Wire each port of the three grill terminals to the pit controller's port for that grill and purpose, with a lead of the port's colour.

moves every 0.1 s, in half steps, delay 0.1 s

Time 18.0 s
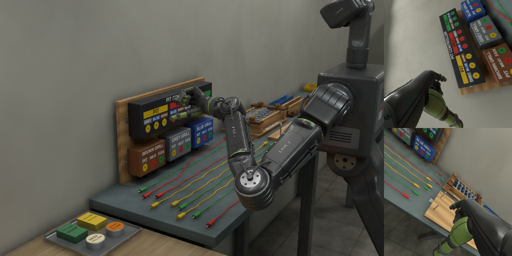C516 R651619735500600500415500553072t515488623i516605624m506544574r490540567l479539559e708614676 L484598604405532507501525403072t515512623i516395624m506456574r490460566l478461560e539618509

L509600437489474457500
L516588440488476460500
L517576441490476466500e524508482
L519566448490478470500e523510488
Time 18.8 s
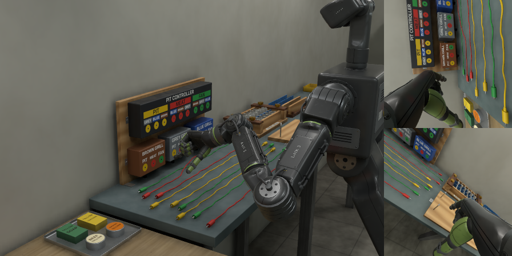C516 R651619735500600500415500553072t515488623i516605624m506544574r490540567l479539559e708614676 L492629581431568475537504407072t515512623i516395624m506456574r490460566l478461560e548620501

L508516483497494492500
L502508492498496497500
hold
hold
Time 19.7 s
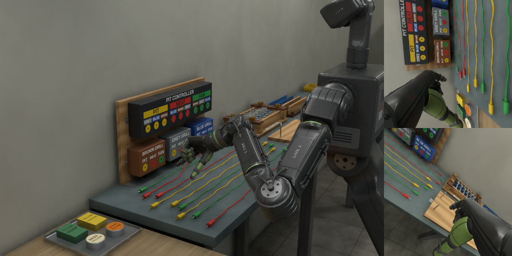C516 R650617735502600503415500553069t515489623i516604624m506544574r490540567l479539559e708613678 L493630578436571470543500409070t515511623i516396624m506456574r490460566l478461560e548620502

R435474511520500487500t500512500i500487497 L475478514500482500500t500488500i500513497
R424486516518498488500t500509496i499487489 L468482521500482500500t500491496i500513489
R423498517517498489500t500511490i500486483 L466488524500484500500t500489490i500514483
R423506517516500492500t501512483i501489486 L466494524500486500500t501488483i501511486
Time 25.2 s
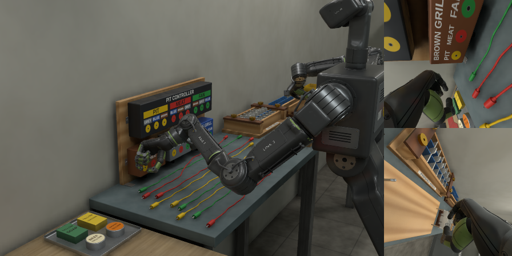C516 R632618772563572531450508586009t517530607i518563608m506543574r490540566l479539560e686568713 L458644603462571440585500447008t517469607i518436608m507456575r490460566l479461560e532627554

R484526475496488500500e508590495 Le501496502
R468524473497486499500e493588497
R448518472500482500500e480590499
R434508469501480502500e467584500
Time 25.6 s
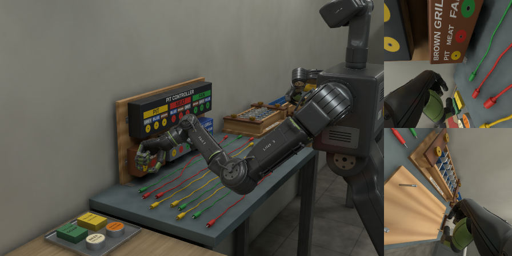C516 R625624768559573535440510580009t517530607i518563608m506543574r490540566l479539560e685587712 L458644603462571440585500447008t517469607i518436608m507456575r490460566l479461560e532627554

R426500467502480503500e455578500
R421492466502478503500e446568501
R421484466505478504500e443556501
R423476466507480503500e442546502 L501498497
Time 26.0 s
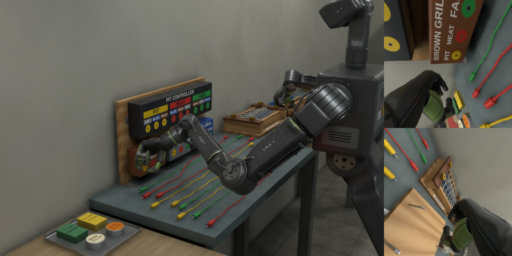C516 R610624762552573544430508571009t517530607i518563608m506543574r490540566l479539560e677599712 L458644603462571440585500447008t517469607i518436608m507456575r490460566l479461560e532627554

R428472466507482503500e442536502
R434472469507484503500e446528501
R444472472507486503500e452522500
R456474476505488504500e460516500
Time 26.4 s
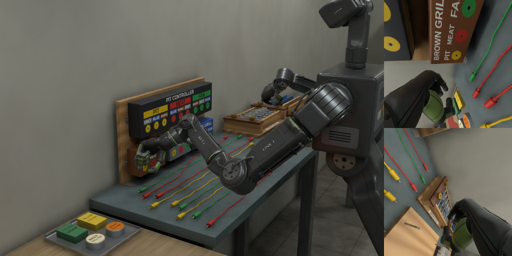C516 R594618756544572554421503561009t517530607i518563608m506543574r490540566l479539560e665607712 L458644603462571440585500447008t517469607i518436608m507456575r490460566l479461560e532626554

R466476481504490502500
R479482485504494502500
R489488490
hold
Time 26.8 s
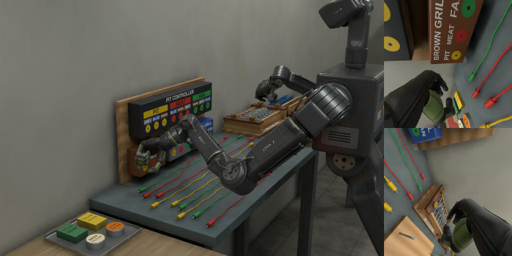C516 R587614753540571558417500556009t517530607i518563608m506543574r490540566l479539560e658609713 L458644603462571440585500447008t517469607i518436608m507456575r490460566l479461560e532627554

R501498497
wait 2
R489494505500498500500
R475496516 L502496496500498500500
R458526527 L504496495500496500500
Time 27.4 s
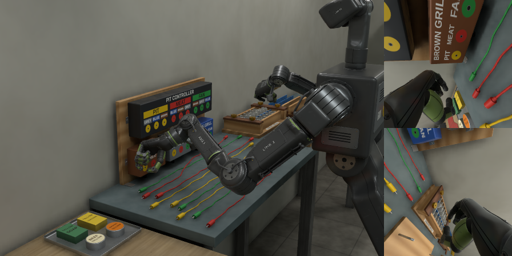C516 R585614754539571559417500555009t517530607i518563608m506543574r490540566l479539560e654609713 L458644602462571440585500447008t517469607i518436608m507456575r490460566l479461560e532626554

R447564532502500499500 L507496496500494500500
R447586532 L509496496500494500500
R453588530 L509498496500494500500
R466582522 L508500495
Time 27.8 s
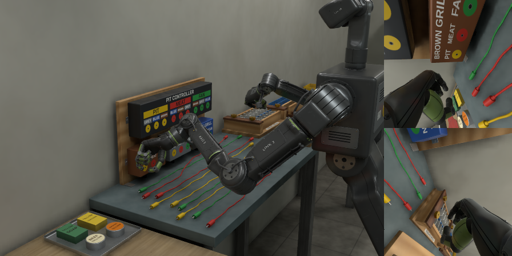C516 R574628761540571558417501556009t517530607i518563608m506543574r490540566l479539560e646615709 L460643602465571439587500451008t517469607i518436608m507456575r490460566l479461560e533627555

R477572512 L506500494500496500500
R487554506501498502500
R496536500 L502500499502498499500
R499518498
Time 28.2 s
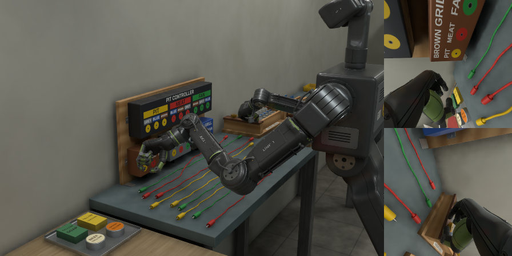C516 R569642764540570559417501556009t517530607i518563608m506543574r490540566l479539560e644620707 L460643601466571438588500453008t517469607i518436608m507456575r490460566l479461560e533627555

hold
hold
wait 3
R502496496
hold
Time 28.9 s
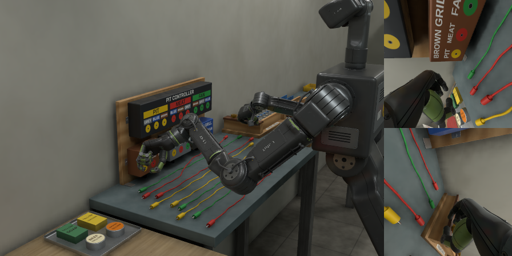C516 R569644764539570559417500555009t517530607i518563608m506543574r490540566l479539560e644620706 L460644602467571438588500453008t517469607i518436608m507456575r490460566l479461560e533627555

R501496497
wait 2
R505508492 L501510497
R507522488500502500500 L501526497
R509540487 L502542499500498500500
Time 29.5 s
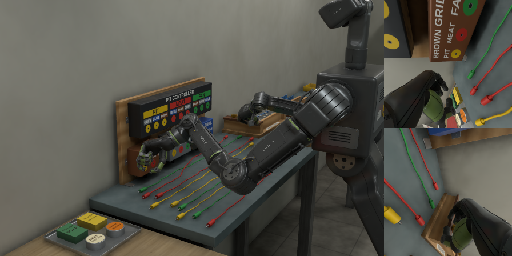C516 R569645764539570559417500555009t517530607i518563608m506543574r490540566l479539560e645620706 L460645602467571438588500453008t517469607i518436608m507456575r490460566l479461560e533627555

R507548488 L502548499
R506542491 L501542497
R503528493 L502528499
R501512494 L502514499
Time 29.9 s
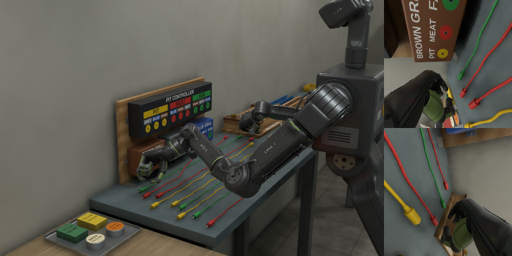C516 R570654762540570559417500556009t517530607i518563608m506543574r490540566l479539560e646623704 L460654601468571438589500454008t517469607i518436608m507456575r490460566l479461560e536630555

R502502496
hold
hold
R499502491 L500504496496500493500
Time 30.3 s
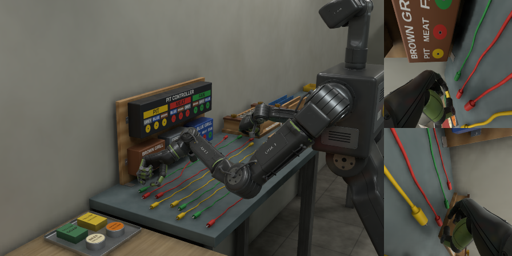C516 R571656762540570559417500556009t517530607i518563608m506543574r490540566l479539560e646624703 L460656602468571438589500454008t517469607i518436608m507456575r490460566l479461560e536630555

R498510482500498500500 L497512495493502485500
R497516481500496500500 L495514496491502482500
R499516487500496500500 L497514495492502484500
R500518493 L498518497494502487500
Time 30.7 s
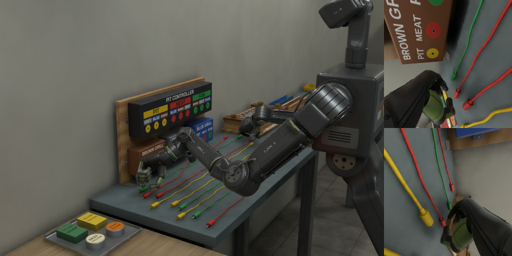C516 R570659759539570559416500555009t517530607i518563608m506543574r490540566l479539560e647626702 L460659601474570434588488453008t517469607i518436608m507456575r490460566l479461560e534628558

R502516496 L500526496
R502510496 L501522497499500498500
R501506497 L501516497
L498510501
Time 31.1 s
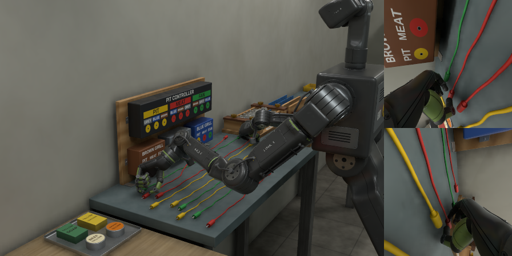C516 R570663759539570560416500554008t517530606i518563608m506543574r490540566l479539560e647627701 L460664600477570432587483453008t517469607i518436608m507456575r490460566l479461560e535628559

L495508503
Rt501501500 L494506506503502505500
L493504504506502513500
L496504500510500520500
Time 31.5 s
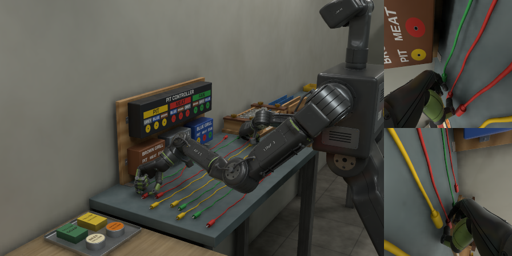C516 R570663759539570560416500554008t517530606i518563608m506543574r490540566l479539560e647627701 L459665601476570433587485453008t517470607i518436608m507456575r490460566l479461560e535628560

Ri500501500 L497504499511500521500
L500502500
L500500500502500503500
R501502497
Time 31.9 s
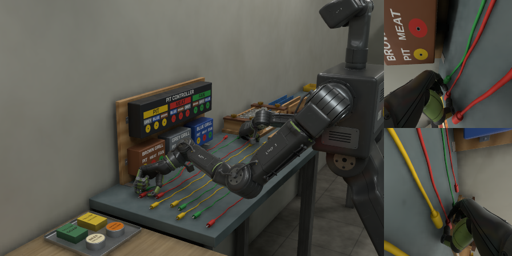C516 R570663759539570560416500554008t517531606i518564607m506543574r490540566l479539560e647627701 L457666602466571438588500452008t517469606i518436608m507456575r490460566l479461560e537631557

hold
Lt501500500
hold
Rt502500501 Lt502501500
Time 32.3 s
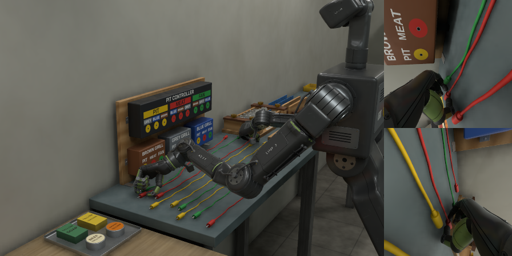C516 R570663759539570560416500554008t517531606i518564607m506543574r490540566l479539560e647627701 L457666602467571438588500452008t517469606i518436608m507456575r490460566l479461560e537631557

hold
Rt501505501i500496501 L502500499500506500500t501495500i501505500
R502500499 L502500499500520500500
Rt501504500i501495500 L501500497499526503500
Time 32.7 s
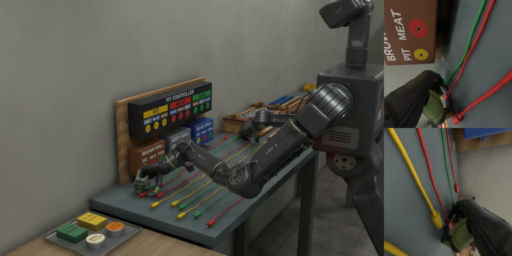C516 R570663759539570560416500554007t517531606i518563608m506543574r490540566l479539560e647627701 L457666602466571439587500451008t517469606i518437608m507456575r490460566l479461560e537631556

Ri501494500 L501500497498516501500t500499500i500503500
R503502498t500498499i500498499 L501500497500506500500t500500499i500503498m500500499r500500499l500500499
Rt501502497i501495497m500500498r500500498l500500498 Lt501497497i501506496m500500497r500500497l500500497
Rt501507496i501493496m500500497r500500497l501500497 Lt501493496i502508495
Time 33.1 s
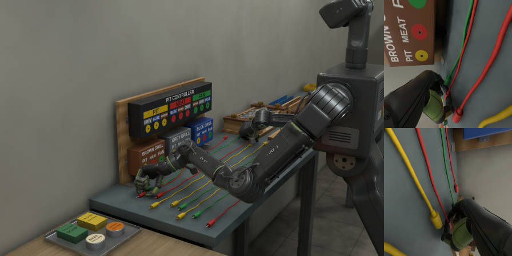C516 R570662759538570560416500554003t517533606i518560608m506543574r490540566l479539560e647627701 L457666602458571444580500440003t517466606i518441608m507456574r490460566l479461559e537632551

Rt501508496i501492496m500500497 Lt501494497i501507497m500500497r500500497l501499497
Rt501509496i502492496m500500497r500500497l501501497 Li501507497m500500497r500500497l501499498
R503500498i502491496m500500497r500500497 Li501506497m500500497r500500497l501499498
Rm500500497l500500498 Lt500498499i501504498m500500497r500500497l500500498
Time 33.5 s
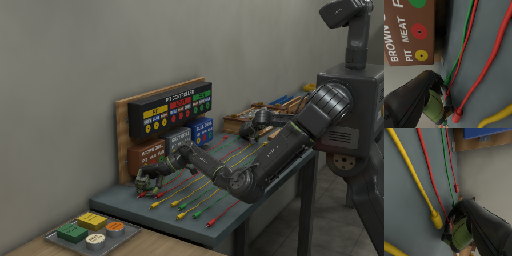C516 R570663759539570560416500554002t518534605i519559607m506543570r490540562l479540556e647626701 L457666602458571444580500440002t518466605i518441607m507456570r490460562l479460556e538632551

R503498498t501509496m500500497r500500497l500500498 L502496499t500499500i501503499m500500497r500500497l500500498
R503490498 L502488499t500498499i501504498m500500497l500500498
R502476496500496500500m500500497r500501497l500501498 L502474499500502500500t500499499i500503498m500500497r500499497l500499498e490490495
R500458493500492500500t500505498i500494497m500500497l500501498 L506456501500508500500t500497499i500505498m500500497l500499498
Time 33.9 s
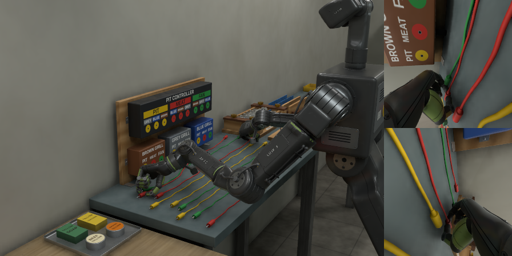C516 R570662759539570559416500554002t518534606i519559608m506543567r490540559l479540554e647626701 L457665602458571444580500440003t518466606i519441608m507456567r490460559l479460553e537632551

R497446485500482500500t500504499i500495498r500501498l500501498e520476520 L518444510500518500500
R489440469500466500500m500501498r500501498 L536436527500534500500m500499498r500499499
R484442453500454500500l500501499 L552438543500546500500
R479452438498450501500t501504498m500501499r500501499 L567448559498550501500t500496499r500498499
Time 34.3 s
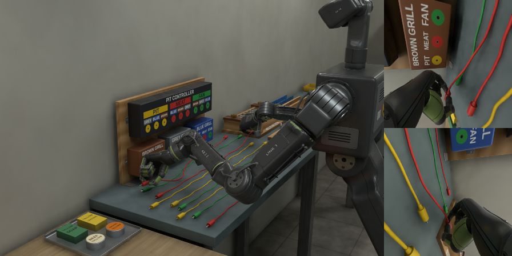C516 R568652756529570565409500541002t517534606i518559608m506544564r490541557l478541552e652622705 L460654606450571450571500429003t518466606i518441608m507456564r490459557l478459551e536630546

R472464427498450501500t501505497i501495497r499502499 L577462572498548501500t500495498i501506497
R462474420498450501500t501506497i501494497 L579472578500546500500t500496498i501505497
R459482415497450499500t501505498i501495497 L578480580502544499500i501505498
R455490412500452500500t501506497i501494496 L576486582500542500500t500495498i501506497
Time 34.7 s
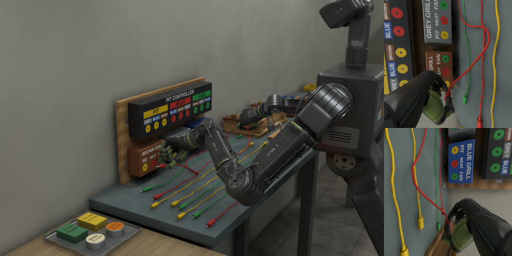C516 R559643739499571571400500499003t518534606i518559608m506545563r490543556l478542551e659616708 L478645624434571474536500407003t518466606i518441608m507455563r490457556l478459551e536630544

R451496413500450500500t501508497i502493496 L578492583500542500500t500496499i501505498
R447500415498450501500t501509496i502492496 L574496585500542500500
R447502422498450501500t501510495i502491495 L568498587500544500500t500495498i501506497
R444508432498450501500 L563502590502546499500t500496498i501505497
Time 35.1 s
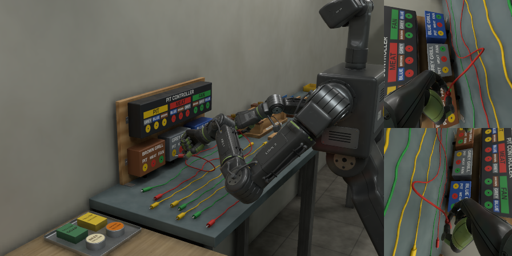C516 R547643720474571566408501462002t518534606i519559608m506545563r489543556l478542551e655615709 L494643644429570496505500400003t517466606i518441608m507455563r490457556l478459551e535630552

R441512445498450501500 L553506590502548499500t500495498i501506497
R440516463498450501500 L534510585500548500500t501494497i502507496
R441516479498454501500 L514512577500548500500t501493496i502508495
R448516498500462500500 L495514558500544500500t501492496i502509495
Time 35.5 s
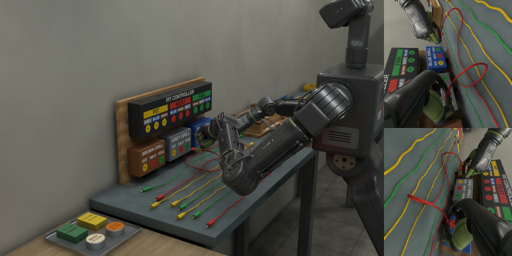C516 R533646709451571551429501430002t518534606i519559608m506545563r489543556l478542551e646612712 L504645665432570522469500405003t518466606i519441608m507455563r490457556l478459551e532625560

R458512508500468500500 L482514538502534499500t501491496i501510494
R469508511500476500500 L476510522502524499500
R481502507501486502500t501507497i501492496m500501499 L480504510502514499500t501492497i501509495
R494500502t500504498i500495497 L489498502500506500500t500495498i501506497l500499499
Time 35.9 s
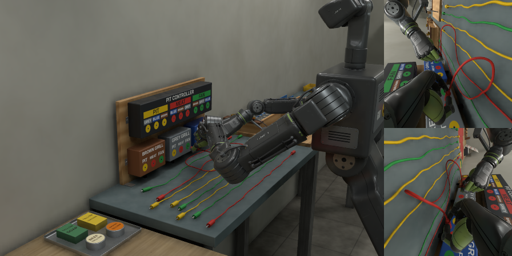C516 R524649710442571539444501417002t518534606i519559608m506545563r489543556l478542551e639610712 L501648674439571536449500414003t518466606i518442608m507455563r490457556l478459551e528620563

R502498499500498500500 L498498497500502500500t500497498i501505497
hold
Ri501496498
Lt500497499r499500500
